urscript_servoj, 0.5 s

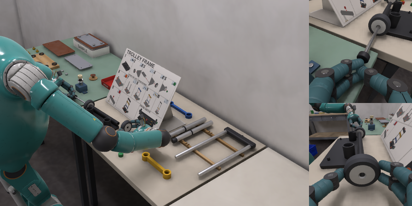R joints 33 49 -37 60 138 -82 -21, 423 -229 805, -6 96 -26, 100 6 0, 52, tips 0 -33 145, 12 36 146, -12 35 147. L joints 2 44 -9 103 93 -54 22, 388 217 785, 37 -77 -52, -90 -43 -1, 0, tips 0 2 143, 12 -3 145, -12 -2 145. Torso joints 485. Base. Camera -416 -1443 1823, 54 66 -52, 77 -64 -1
servoj([0.5766, 0.8623, -0.6478, 1.0399, 2.4115, -1.4275, -0.3710]) # right
rq_move(150) # right
set_thumb([0.000, -0.033, 0.145]) # right
set_index([0.012, 0.036, 0.146]) # right
set_middle([-0.012, 0.035, 0.147]) # right
servoj([0.0322, 0.7641, -0.1656, 1.8017, 1.6298, -0.9385, 0.3926]) # left
rq_move(255) # left
set_thumb([0.000, 0.002, 0.143]) # left
set_index([0.012, -0.003, 0.145]) # left
set_middle([-0.012, -0.002, 0.145]) # left
set_torso([0.485])
set_base([0.000, 0.000, 0.0000])

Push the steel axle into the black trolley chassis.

rq_move(181) # right
set_thumb([0.000, -0.016, 0.141]) # right
set_index([0.012, 0.025, 0.145]) # right
set_middle([-0.012, 0.019, 0.143]) # right
servoj([0.0648, 0.7226, -0.2432, 1.8603, 1.5067, -0.8865, 0.5127]) # left
set_thumb([0.000, 0.004, 0.143]) # left
set_index([0.012, -0.004, 0.146]) # left
set_middle([-0.012, -0.002, 0.146]) # left
set_base([0.000, 0.000, -0.0001])
